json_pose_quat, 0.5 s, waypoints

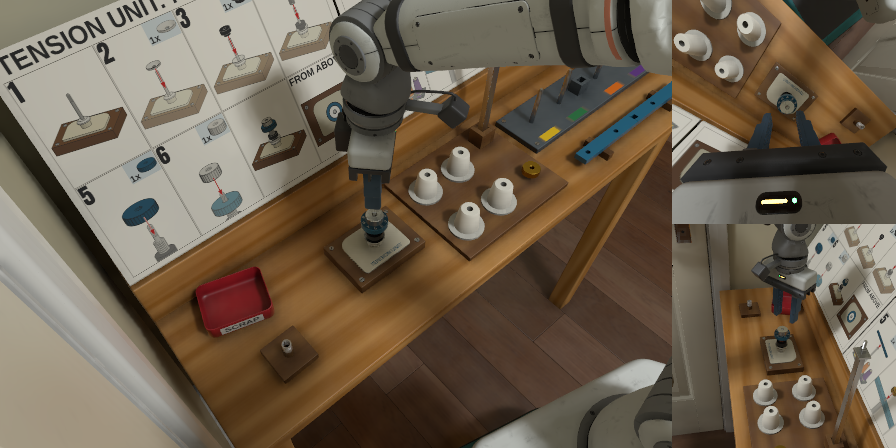R 462 172 140, -1 0 -100, -83 55 0, 34. Camera 53 379 676, 56 -21 -80, -41 -91 -6
{"arm": {"position": [0.462, 0.172, 0.140], "rotation": [0.003, 0.473, -0.881, 0.000], "gripper": 0.034}}

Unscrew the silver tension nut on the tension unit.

{"arm": {"position": [0.456, 0.175, 0.093], "rotation": [0.004, 0.317, -0.948, -0.001]}}
